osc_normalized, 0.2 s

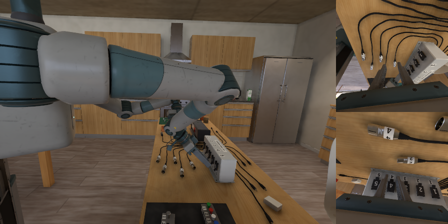R 685 -89 47, 59 -37 -72, 52 85 0, 28. L 674 112 125, -16 -56 -82, 96 -28 0, 40. Base. Camera 134 -562 453, 53 82 -21, 84 -54 3

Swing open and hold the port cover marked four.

[0.029, -0.023, -0.023, 0.000, 0.000, 0.000, 0.56, 0.000, 0.000, 0.000, 0.000, 0.000, 0.000, 0.37, 0.000, 0.000, 0.000]
